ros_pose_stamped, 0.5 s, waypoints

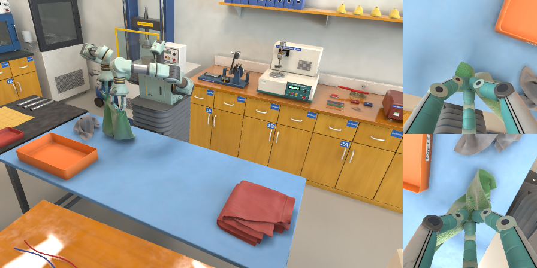R 462 -98 292, 13 0 -99, -96 24 -12, 4, tips 0 -10 147, 8 6 146, -8 5 147. L 562 83 279, 12 0 -99, 73 -67 8, 0, tips 0 5 145, 4 -3 146, -12 -8 146. Base. Camera 1631 1059 940, -79 -35 -50, -44 90 5
right_pose: {position: {x: 0.4619, y: -0.0979, z: 0.2923}, orientation: {x: -0.616, y: 0.785, z: -0.037, w: 0.051}}
right_gripper: {position: 0.0041}
right_thumb: {thumb_x: 0.0000, thumb_y: -0.0103, thumb_z: 0.1469}
right_index: {index_x: 0.0082, index_y: 0.0064, index_z: 0.1463}
right_middle: {middle_x: -0.0080, middle_y: 0.0052, middle_z: 0.1471}
left_pose: {position: {x: 0.5622, y: 0.0832, z: 0.2793}, orientation: {x: 0.913, y: 0.403, z: 0.055, w: 0.022}}
left_gripper: {position: 0.0003}
left_thumb: {thumb_x: 0.0000, thumb_y: 0.0050, thumb_z: 0.1454}
left_index: {index_x: 0.0044, index_y: -0.0029, index_z: 0.1461}
left_middle: {middle_x: -0.0116, middle_y: -0.0083, middle_z: 0.1463}
base: {forward: 0.0000, left: 0.0000, turn_left: 0.000}

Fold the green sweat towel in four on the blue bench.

right_pose: {position: {x: 0.4275, y: -0.0729, z: 0.3683}, orientation: {x: -0.539, y: 0.836, z: -0.057, w: 0.091}}
right_gripper: {position: 0.0435}
right_thumb: {thumb_x: 0.0000, thumb_y: 0.0235, thumb_z: 0.1218}
right_index: {index_x: -0.0281, index_y: -0.0160, index_z: 0.1091}
right_middle: {middle_x: 0.0297, middle_y: -0.0175, middle_z: 0.1077}
left_pose: {position: {x: 0.5660, y: 0.0951, z: 0.3609}, orientation: {x: 0.943, y: 0.307, z: 0.119, w: 0.034}}
left_gripper: {position: 0.0439}
left_thumb: {thumb_x: 0.0000, thumb_y: -0.0253, thumb_z: 0.1218}
left_index: {index_x: -0.0308, index_y: 0.0180, index_z: 0.1076}
left_middle: {middle_x: 0.0250, middle_y: 0.0144, middle_z: 0.1108}
base: {forward: 0.0000, left: 0.0001, turn_left: 0.000}
